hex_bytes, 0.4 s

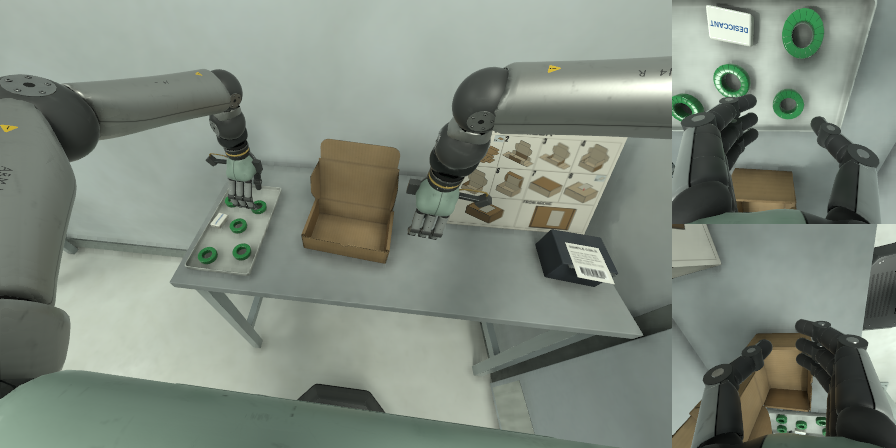R 201 463 378, 3 99 14, -23 15 -96, 27, tips 0 -23 145, 23 22 146, 0 21 146, -23 21 147. L -249 546 549, -1 100 0, 21 1 98, 62, tips 0 41 145, 23 -39 147, 0 -39 147, -23 -39 147. Base. Camera 619, 0 78 62, 100 0 0

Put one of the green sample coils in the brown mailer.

7FD7F8806800800800C898008008008008008008008008008008008007BD83D9F17FD80281C824800800800800800800800800800800800800800800800
